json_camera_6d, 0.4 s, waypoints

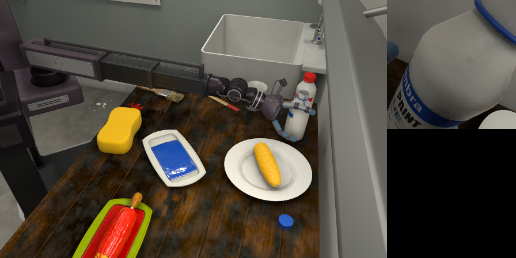R 373 -31 1084, 90 42 -8, -33 57 -76, 126, tips 0 -71 147, 62 35 146, -62 36 147. Camera 741, 1 -78 -63
{"arm": {"position": [0.373, -0.031, 1.084], "rotation": [0.275, -0.707, -0.651, -0.327, 0.568, -0.755], "gripper": 0.126, "thumb": [0.000, -0.071, 0.147], "index": [0.062, 0.035, 0.146], "middle": [-0.062, 0.036, 0.147]}}

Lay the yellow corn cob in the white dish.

{"arm": {"position": [0.373, -0.106, 1.022], "rotation": [0.257, -0.717, -0.647, -0.327, 0.566, -0.757], "gripper": 0.127, "thumb": [0.000, -0.071, 0.147], "index": [0.062, 0.035, 0.146], "middle": [-0.062, 0.035, 0.147]}}
